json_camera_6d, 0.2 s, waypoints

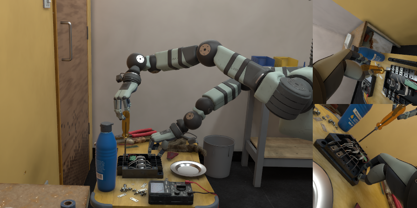R -12 197 1339, -34 92 21, -93 -30 -22, 7, tips 13 25 104, 13 51 106, 6 38 53, -9 36 46. L -110 41 1218, 11 98 14, 48 -18 86, 16, tips 14 -25 104, 20 -51 105, 4 -55 105, -9 -36 47. Camera 566, 3 -97 -26
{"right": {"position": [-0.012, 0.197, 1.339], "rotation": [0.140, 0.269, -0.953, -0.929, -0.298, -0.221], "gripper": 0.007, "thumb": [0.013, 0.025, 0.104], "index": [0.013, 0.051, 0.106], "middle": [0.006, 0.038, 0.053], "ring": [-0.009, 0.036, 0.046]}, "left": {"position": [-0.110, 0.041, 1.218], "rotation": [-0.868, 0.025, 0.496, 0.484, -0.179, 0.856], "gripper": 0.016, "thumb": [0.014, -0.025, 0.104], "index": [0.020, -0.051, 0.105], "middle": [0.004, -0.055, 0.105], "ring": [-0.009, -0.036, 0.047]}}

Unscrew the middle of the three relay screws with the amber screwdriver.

{"right": {"position": [-0.012, 0.199, 1.339], "rotation": [0.146, 0.269, -0.952, -0.928, -0.297, -0.226], "gripper": 0.000, "thumb": [0.015, 0.045, 0.097], "index": [0.018, 0.026, 0.095], "middle": [0.005, 0.038, 0.053], "ring": [-0.009, 0.036, 0.046]}, "left": {"position": [-0.109, 0.040, 1.217], "rotation": [-0.635, -0.036, 0.771, 0.770, -0.102, 0.630], "gripper": 0.001, "thumb": [0.013, -0.042, 0.098], "index": [0.019, -0.047, 0.104], "middle": [0.004, -0.042, 0.099], "ring": [-0.009, -0.035, 0.047]}}
